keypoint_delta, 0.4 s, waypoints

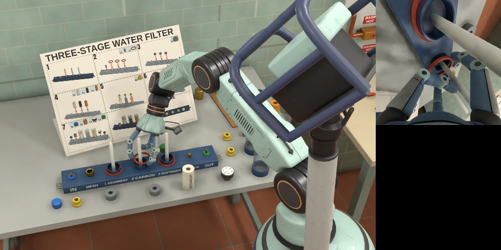R -141 1214 1240, -25 82 -52, -38 -58 -73, 52, tips 0 29 102, 33 17 148, -33 16 149. Base. Camera 1266, 0 65 76, 100 -1 0

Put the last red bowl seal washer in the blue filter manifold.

R496506491495492490506510511t500500499i492499499m508498499 B500500500
